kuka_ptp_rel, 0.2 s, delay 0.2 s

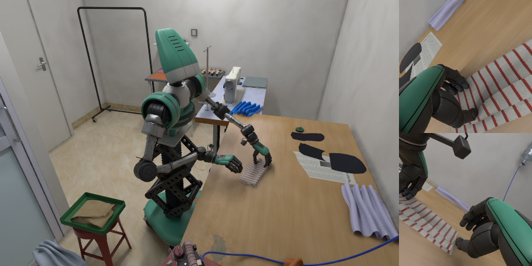R joints 0 43 -46 127 -53 -56 84, 438 -121 864, 68 1 -74, 74 0 68, 22, tips 15 28 124, 21 65 126, 4 65 126, -12 66 121, -27 67 109. L joints 43 24 -55 94 19 -69 43, 544 41 816, 1 -1 -100, -98 18 -1, 42, tips 15 -21 125, 21 -77 126, 4 -79 126, -13 -79 122, -28 -79 110. Torso joints 274. Base. Camera 616 -1192 1731, -30 81 -51, 94 34 -1

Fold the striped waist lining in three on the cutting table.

R: PTP_REL {A1 -0.04, A2 0.03, A3 0.00, A4 0.05, A5 -0.05, A6 -0.02, A7 0.02}
R: GRIP(21.6)
L: PTP_REL {A1 -0.21, A2 0.20, A3 -0.02, A4 0.52, A5 -0.13, A6 -0.19, A7 0.19}
L: GRIP(70.8)
L: SET_thumb({thumb_x 0.0, thumb_y 1.0, thumb_z -0.6})
L: SET_index({index_x 0.5, index_y -0.9, index_z -0.5})
L: SET_middle({middle_x -0.5, middle_y -1.5, middle_z -0.7})
